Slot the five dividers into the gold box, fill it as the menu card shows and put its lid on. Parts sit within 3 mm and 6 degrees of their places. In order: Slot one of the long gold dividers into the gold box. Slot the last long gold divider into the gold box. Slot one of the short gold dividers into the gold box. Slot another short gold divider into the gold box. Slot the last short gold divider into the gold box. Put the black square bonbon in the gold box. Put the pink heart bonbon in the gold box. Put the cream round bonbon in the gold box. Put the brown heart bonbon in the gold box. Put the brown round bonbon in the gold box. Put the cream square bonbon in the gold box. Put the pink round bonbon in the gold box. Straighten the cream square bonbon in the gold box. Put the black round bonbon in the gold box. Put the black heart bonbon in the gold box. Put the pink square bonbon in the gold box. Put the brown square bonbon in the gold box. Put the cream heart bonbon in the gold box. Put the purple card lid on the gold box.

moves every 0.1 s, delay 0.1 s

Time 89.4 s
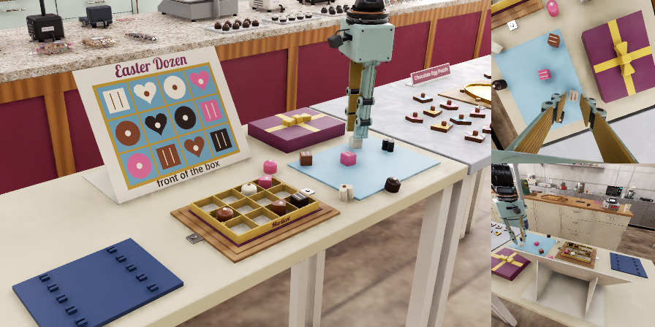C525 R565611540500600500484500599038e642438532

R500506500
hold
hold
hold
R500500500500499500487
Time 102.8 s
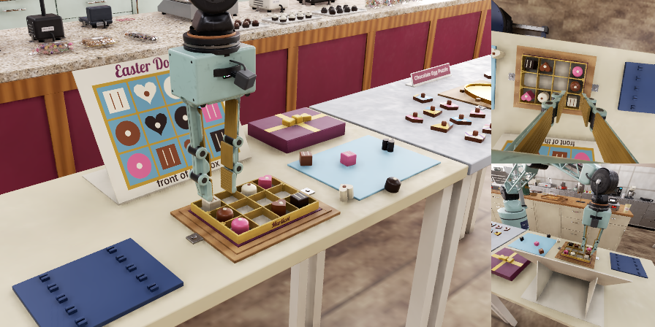C525 R484605461501600499421500439038e597499488

R493503508
hold
hold
hold
hold
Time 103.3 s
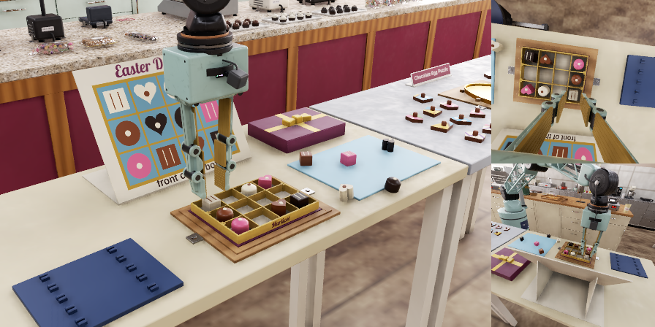C525 R483605463500600500421500439038e596501489

R500507499
R500513499
R500516499
R501512500
hold
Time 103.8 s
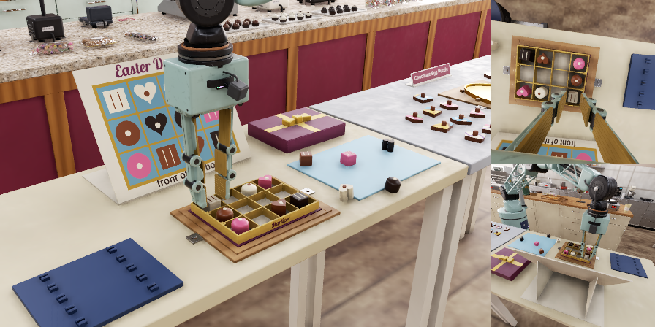C525 R483611462500600500421500439038e595503488

R500501500
hold
hold
R500499500500500500487
hold
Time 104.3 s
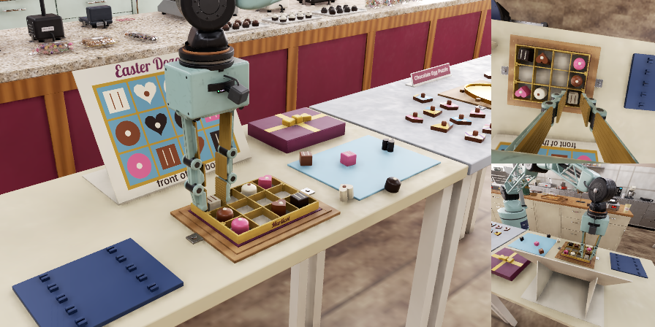C525 R483611462500600500421500439038e596502488

hold
hold
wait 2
R500498500
R500494500
R499490500
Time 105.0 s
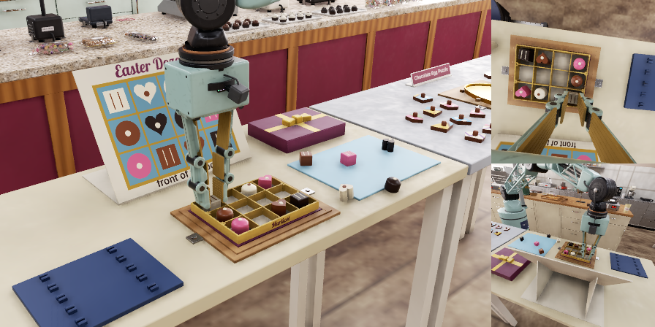C525 R483611462500600500421500439025e596502488

R499487500
R500485500
R500483499
R498489499
R498499499
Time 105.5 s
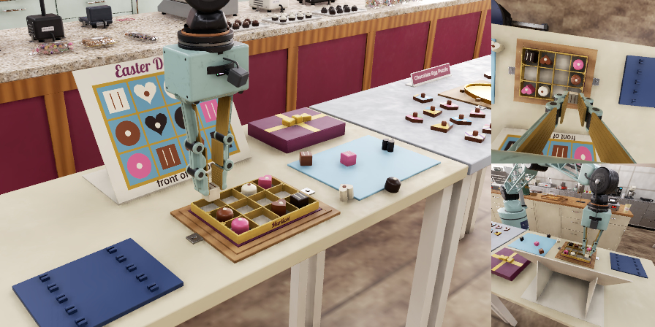C525 R482603462500600500421500439025e596501488

R499505499
hold
hold
hold
R500505500
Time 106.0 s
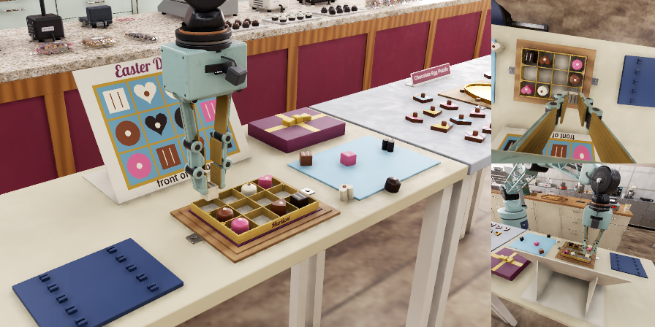C525 R482604462500600500421500439025e596502488

R500510500
R500514500
R500514500
R500512500
R500508500
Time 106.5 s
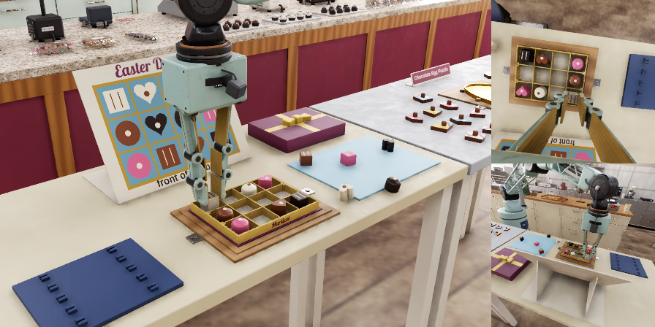C525 R482611462500600500421500439025e595504488

R501503500
hold
R500500500
hold
hold
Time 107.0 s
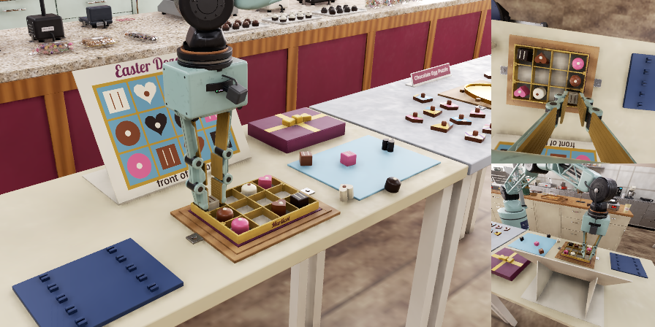C525 R482611462500600500421500439025e595504488

R500500500500500500503
hold
hold
R500496500
R500490500
R501485500
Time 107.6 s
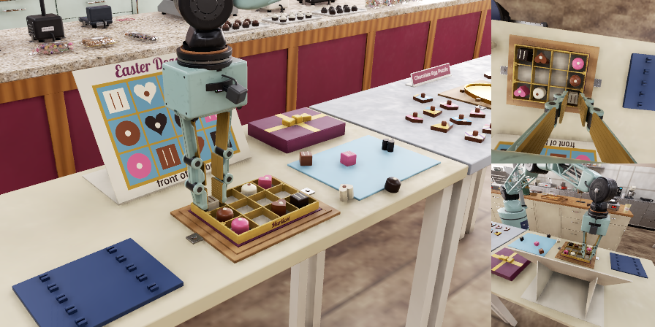C525 R482610462500600500421500439028e595503488

R504485501500500500514
R517490504
R532495507501500500500
R542496510502500502500
R546497511503500502500
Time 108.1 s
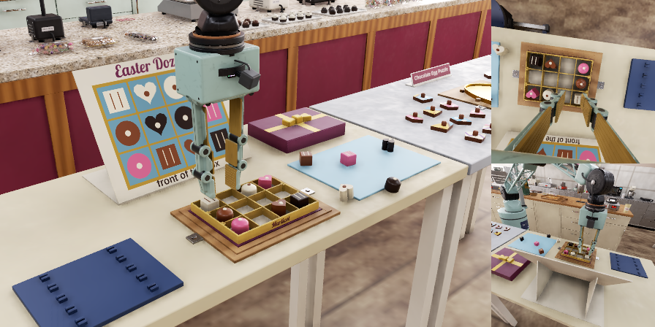C525 R492605464499600501421500439042e605484489

R549498512504500502500
R550499512504500501500
R551499512504500501500
R551499512505500501500
R551499512505500501500
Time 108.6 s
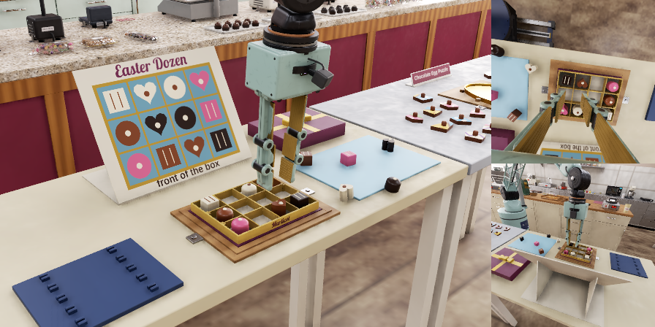C525 R519605470492599506421498438042e625458490

R550499512505500501500
R550499513505501500500
R550499512504501500500
R550500512504500500500
R551500512505500500500
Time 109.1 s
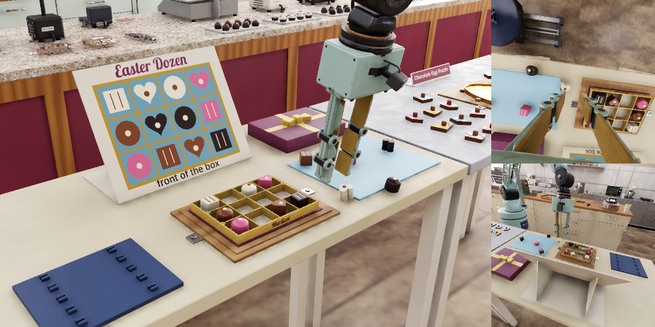C525 R547605477487598513421498438042e643441491

R549500511505501500500
R546499511504501500500
R539502510503500499500
R531505508
R519508505502501498500
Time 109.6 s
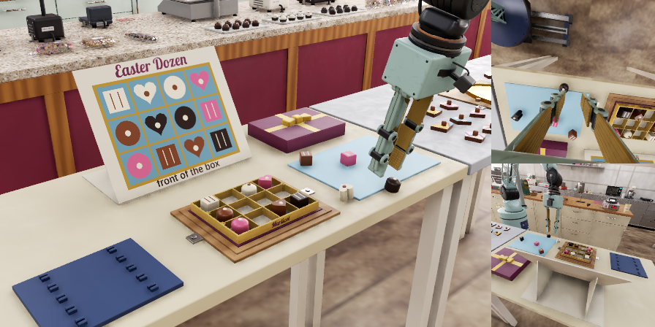C525 R571605482483597519422498438042e657431491

R509509503
R502507501
R500503500
hold
hold
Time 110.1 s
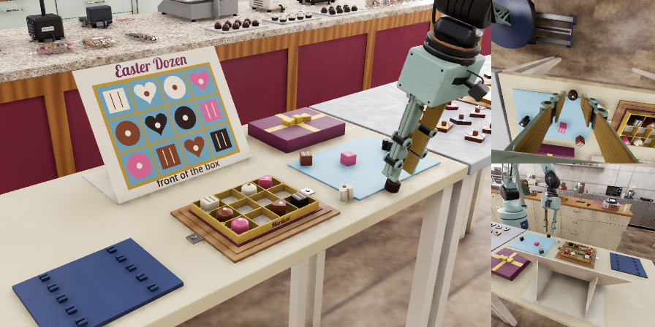C525 R575608483484597520421500439042e656432490

hold
R499503502499500499500
R498506504498500499500
R497510505497500499500
R498512503497500499500
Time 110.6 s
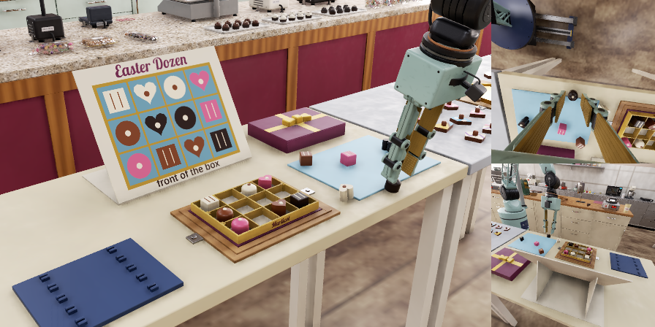C525 R575610484486597518421500439042e653433492

R498511502
R499508501
R500503501500500500500
hold
hold
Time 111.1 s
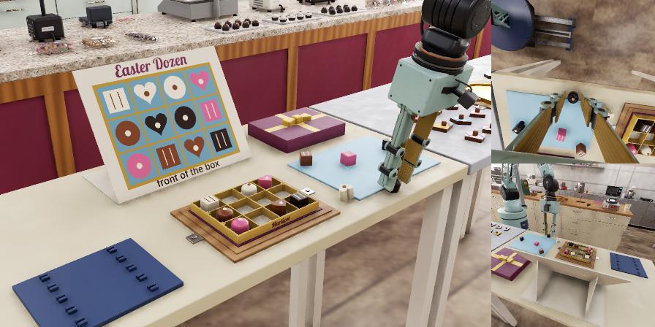C525 R574614485487598516421500439042e650435492

hold
R499501500500500500486
hold
R500500500
hold
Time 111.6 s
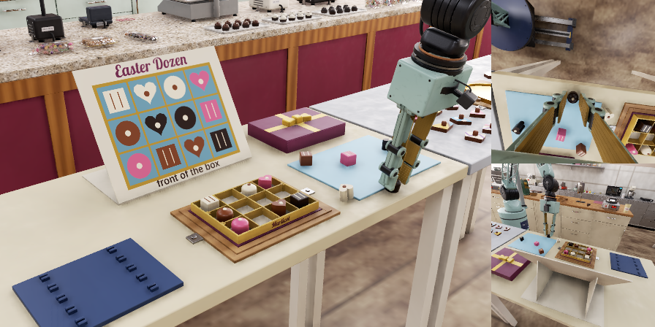C525 R574614485487598516421500439029e650435492

R500499500
R500494500
R498488499
R490479497
R480475495499500499500
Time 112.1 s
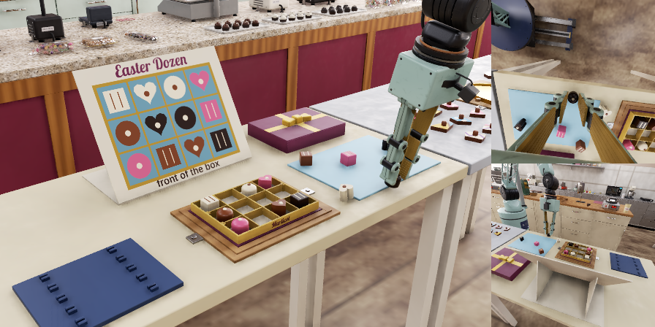C525 R572609485486598516421499439029e653433493

R466479491497500497500
R455488488496500496500
R449497486496500497500
R448500486496500498500
R448501486496500498500
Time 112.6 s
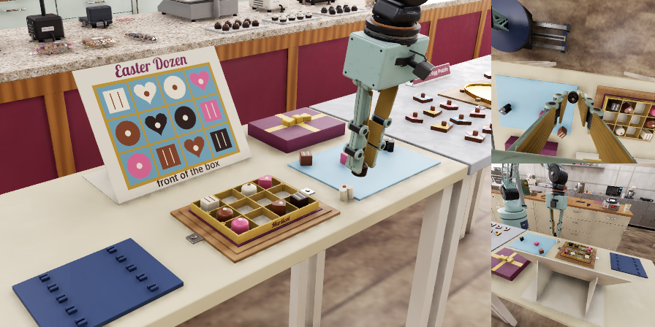C525 R549602478493599510421501439029e641442494

R448502487495500498500
R449501487495500499500
R449502487495500499500
R451502486495500499500
R453502488496500500500
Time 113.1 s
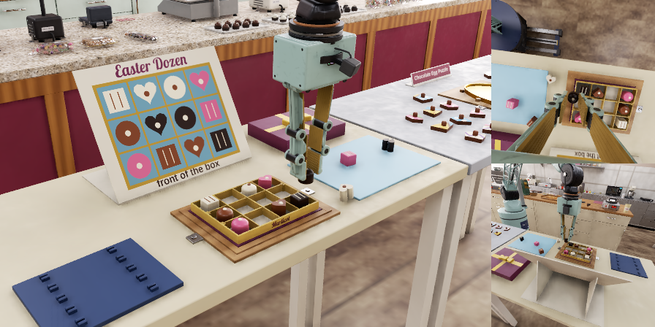C525 R522602471500600503421502439029e622460493

R461502490497500501500
R470504492498500501500
R480505495
R489505497
R496503499
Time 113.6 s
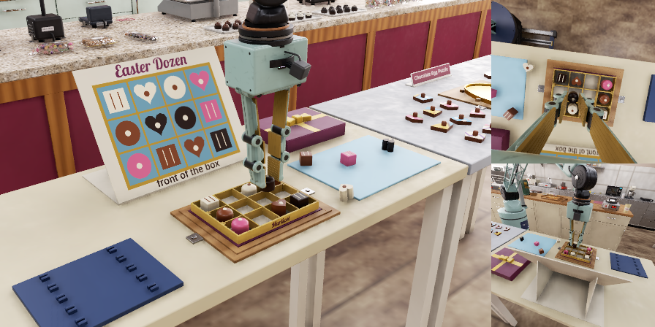C525 R508604467502600500421502439029e612473491

hold
hold
R500500500
R500501500
R500505500
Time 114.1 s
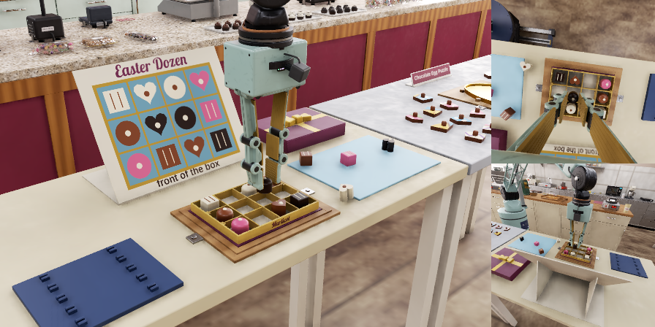C525 R507604467500600500421500439029e612472492

R500509500
R500513500
R499515501
R499513501
R500509500
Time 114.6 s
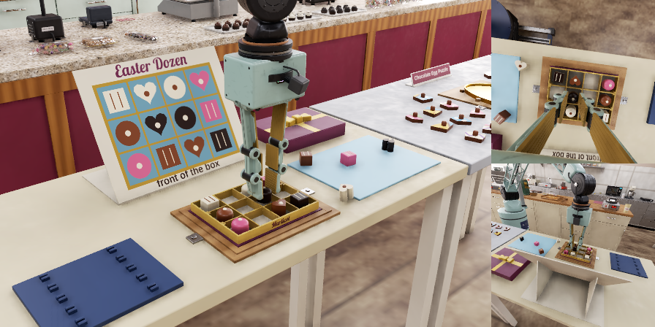C525 R507611467500600500421500439029e610475491

hold
R500501500
hold
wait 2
R500500500500500500504
hold
